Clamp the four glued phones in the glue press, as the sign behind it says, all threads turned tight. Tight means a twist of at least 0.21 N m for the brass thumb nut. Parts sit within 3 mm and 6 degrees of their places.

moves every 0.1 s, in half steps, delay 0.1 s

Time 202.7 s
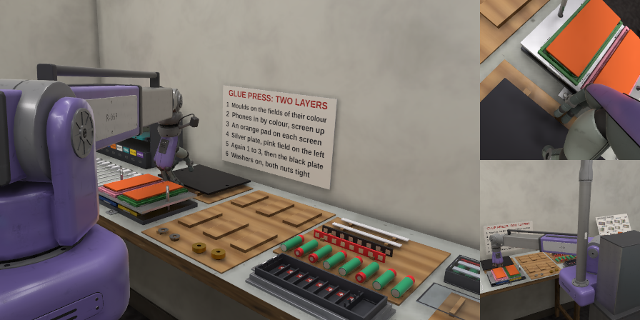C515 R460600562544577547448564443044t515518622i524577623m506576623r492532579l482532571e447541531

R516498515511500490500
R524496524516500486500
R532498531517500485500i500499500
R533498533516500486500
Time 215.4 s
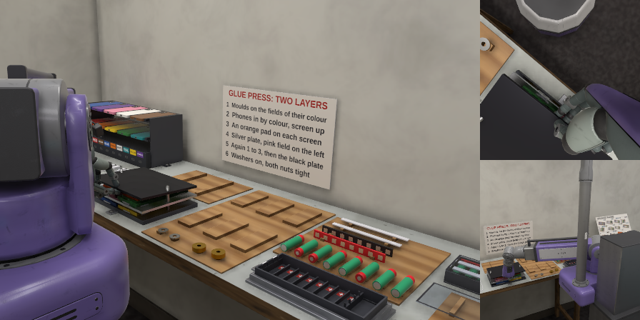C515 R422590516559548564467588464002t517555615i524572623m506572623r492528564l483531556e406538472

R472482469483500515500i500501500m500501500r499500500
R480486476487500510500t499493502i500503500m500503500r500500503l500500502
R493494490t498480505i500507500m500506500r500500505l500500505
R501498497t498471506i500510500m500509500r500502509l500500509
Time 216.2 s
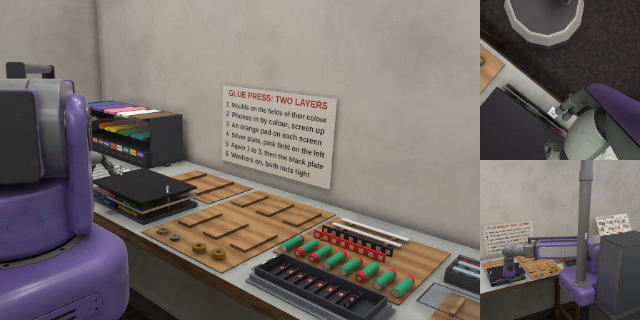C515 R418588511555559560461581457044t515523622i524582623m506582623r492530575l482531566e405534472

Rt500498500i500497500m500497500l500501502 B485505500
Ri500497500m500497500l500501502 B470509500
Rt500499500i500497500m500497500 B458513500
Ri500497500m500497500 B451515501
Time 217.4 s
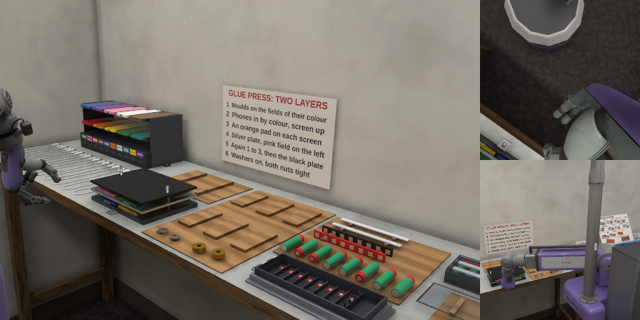C515 R389588494555559560461581457040t515520622i524575623m506575623r491531578l482532570e377534455

hold
hold
hold
R524494495498510510500t500503500i500497500m500497500
R549492492494520520500t500504500m500498500
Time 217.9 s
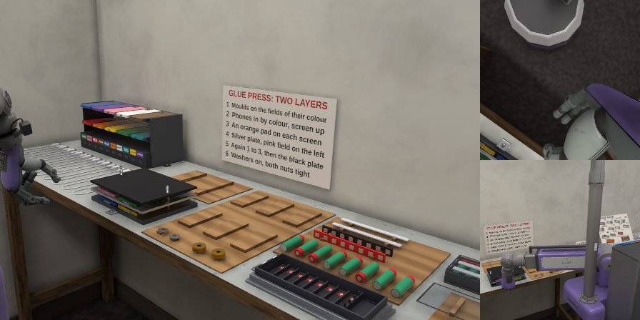C515 R389588494555559560461581457040t515520622i524575623m506575623r491531578l482532570e376534455

R566496489492526526500t501515496i499492499m500493498r500499497l501500498
R570504490491526528500t500501500i500499500m500499500r499500500l500500501
R572508489491528528500r500500501
R573510490491528528500r500500501
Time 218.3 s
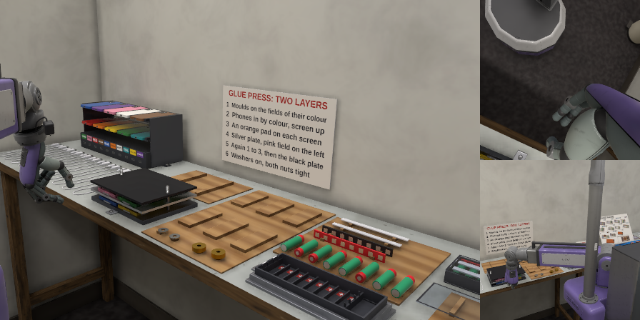C515 R400588492553570548442571460025t516530620i523569623m506570622r491531577l482532569e391532457

R572510489491528528500
R574510488491528528500
R574510488491530528500
R575510490491530528500
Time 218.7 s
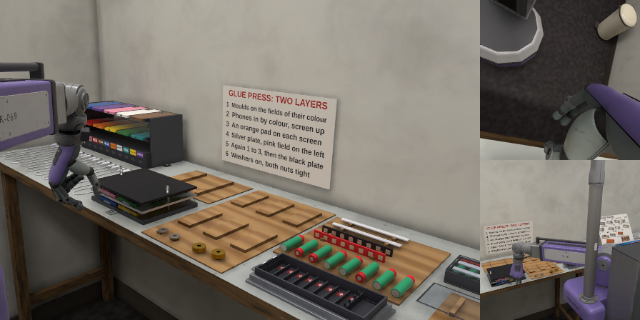C515 R414591490545583533422555470033t515524622i524572623m506572623r491531579l482532571e410532459

R573510490491528528500
R574510488491528528500
R572510489491528528500
R574510488491528528500
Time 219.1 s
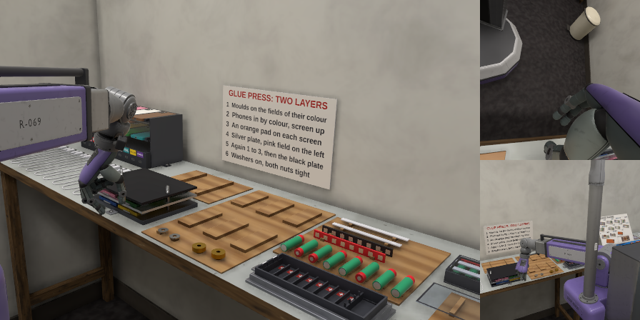C515 R428594487533592520408536485034t515523622i524572623m506572623r491531579l482532571e431535461

R574512488491528528500
R574512488490528527500
R574512488490528527500
R574512488491528528500
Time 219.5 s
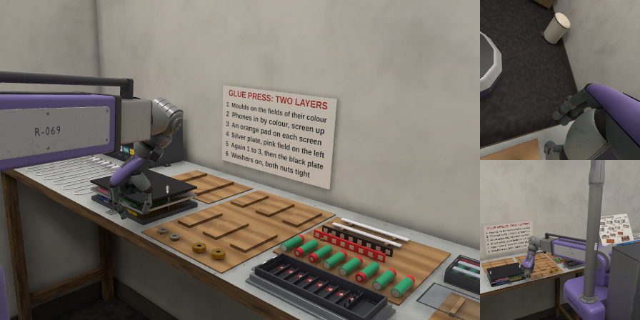C515 R442596485516598509401516502034t515523622i524572623m506572623r491531579l482532571e452539461

R569518488492526526500
R560524487493522523500
R538518491495514513500
R515506495498506505500
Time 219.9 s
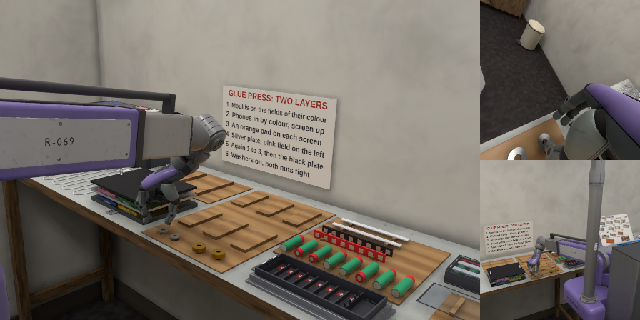C515 R456600483499600502402498519034t515523622i524572623m506572623r491531579l482532571e471546459

hold
hold
hold
hold
hold
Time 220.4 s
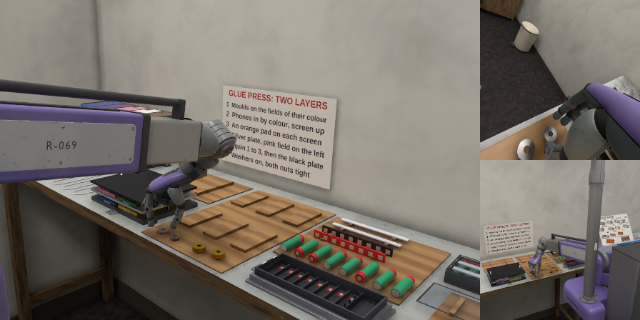C515 R457601482496600501402496522034t515523622i524572623m506572623r491531579l482532571e474548458

R499500498
hold
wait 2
R501512497
R500524496
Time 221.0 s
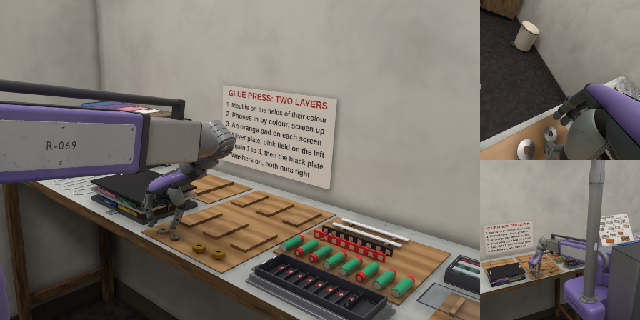C515 R457601482496600501402496522034t515523622i524572623m506572623r491531579l482532571e473548459

R500520496
hold
hold
hold
Rt500504500i500496500m500497500
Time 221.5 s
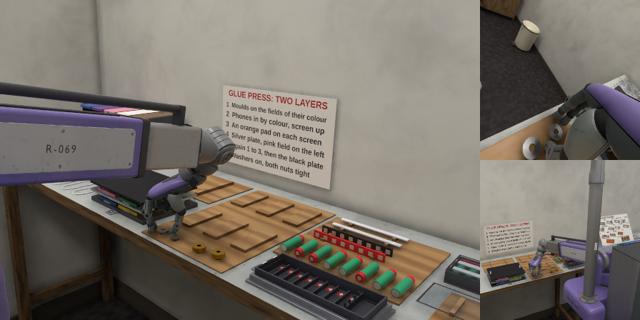C515 R457605482497600501402496522033t515524622i524572623m506572623r491531579l482532571e473551458

Rt500505500i500495500m500493500
Ri500494500m500495500
Rt500505500i500495500m500495500
Rt500504500i500495500m500496500
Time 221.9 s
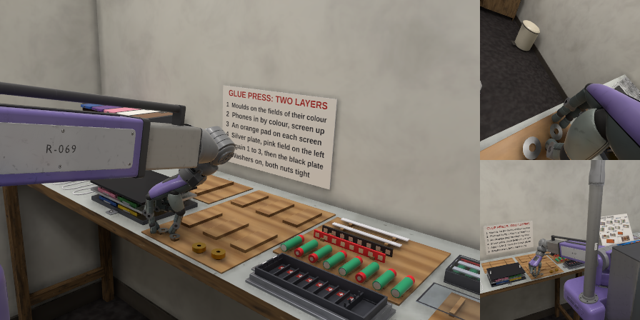C515 R457605482497600501402497522024t515527622i524566623m506566623r491531579l482532571e473551458

Rt500504500
Rt500504500m500501500
Rt501506498i499497499m500497498r500500498l501500499
Rt501508497i499495499m500495498r500499496l501500497
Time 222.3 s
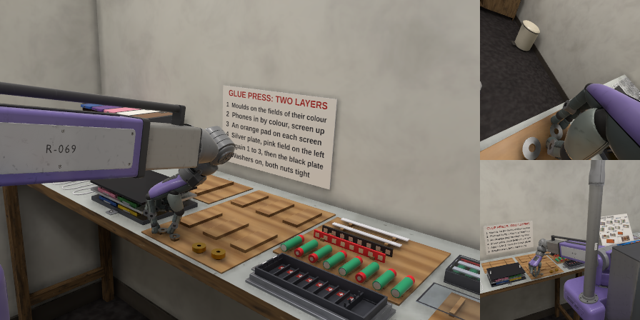C515 R457605482497600501402497522019t515530622i524563623m506565623r491531579l482532571e473551458

Rt501509497i499494499m500493498l502499496
Rt501510497i499494499m499493498r500499496l502499496
Rt501511497i499493499m499493498r500499496l502499496
R502490499r500499496l501499496
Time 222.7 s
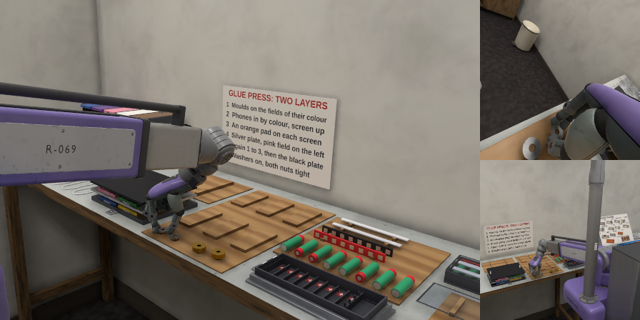C515 R457605482496600501402496522016t515531621i523561623m506563623r492530575l483531566e473551458

R502476499i500495499r500499496l501499496
R501472497t501511497i500496499r500499496l501500496
R499482498t501509497i500497499m500495498r500499496
R499492498t500508498i499498500r500499496l500500498
